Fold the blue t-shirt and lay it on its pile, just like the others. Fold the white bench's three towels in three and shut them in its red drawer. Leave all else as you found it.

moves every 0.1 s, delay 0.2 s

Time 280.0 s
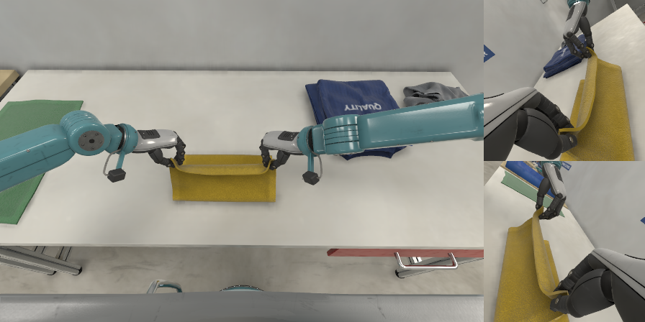C556 R517628337488599500423491564000t515537626i520551626m504553626e599544300 L455628338512599499422509438000t516460623i521445625m504446624e381569273 E500556

R500507512492501494500e460475515 L500507511492500506500
R501506511493501496500e472487509 L500507510493500505500
R500506509493501498500e488505504 L500507509494499503500
R500507508493500498500e502521500 L500507508494499502500
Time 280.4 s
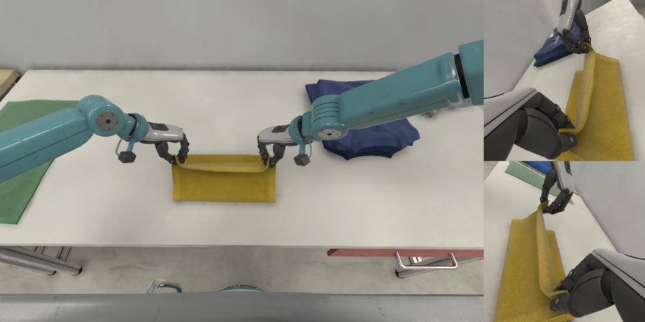C556 R517631342498599486424508564000t515537626i520551626m504553626e581532308 L455631342502599485422493438000t516460623i522445625m504446624e390570283 E500556

R500511509492500499500 L500510510492500502500
R501515511490500500500 L500515512491501501500
R501518512490500500500 L500518513491500500500
R501518512491500500500 L500518512492500500500
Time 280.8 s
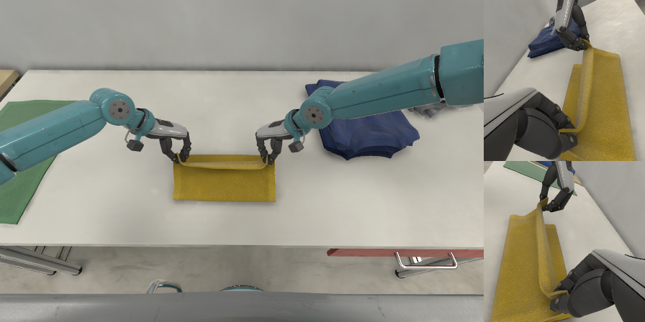C556 R517634345500597477424515563000t515537626i520551626m504553626e581540308 L455634346500597476423485438000t516460623i522445625m504446624e394571287 E500556

R501517510493500500500 L500516511493500500500
R501516509494500500500 L500515510494500501500
R501514508495501500500 L499513509495500501500
R500512507496501500500 L499512507496500501500
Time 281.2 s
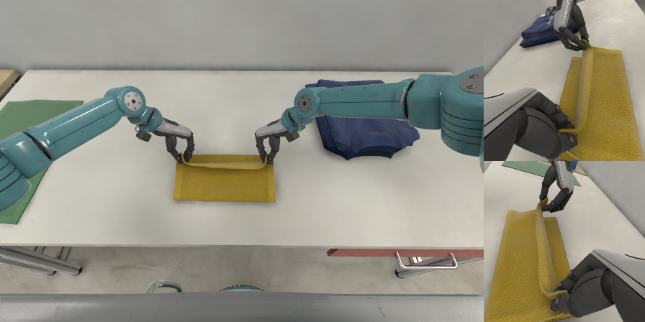C556 R517641349500593464424523560000t515537626i520551626m504552625e577554307 L456641350500593464422477441000t516460624i522445625m504446624e405573293 E500556

R500510507497500500500 L499510506496500500500
R501508505497500499500 L500508505497500500500
R501505503 L500505503
hold
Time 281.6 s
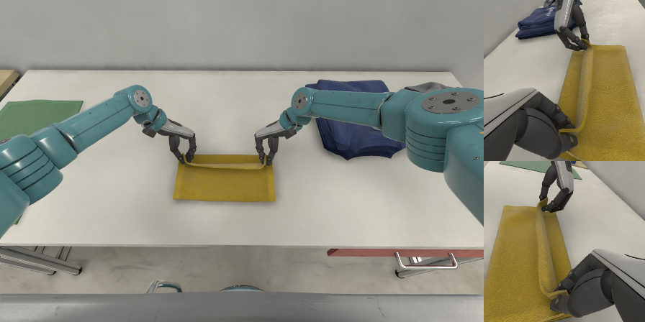C556 R517647353499590457424527559000t515537626i520551626m504552625e567563306 L455647353500590457422473443000t516460624i522445625m504446624e418574298 E500556

R500500501500500500500
hold
hold
R500500500501501500500 L499501500500499501500
